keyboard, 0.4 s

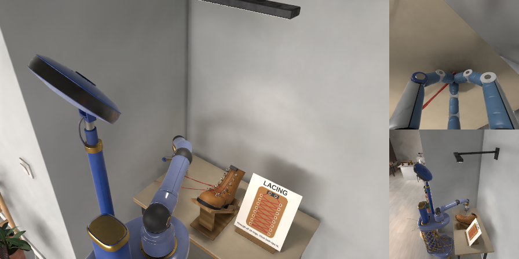R -66 1360 1453, 0 100 -1, 50 1 86, 1, tips 0 -8 134, 7 5 134, -8 4 134. Base. Camera 2174, 1 57 82, 100 -2 0

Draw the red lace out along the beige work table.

> d1 r2 x1 thumb 0 -3 1 index 3 2 1 middle -2 2 1
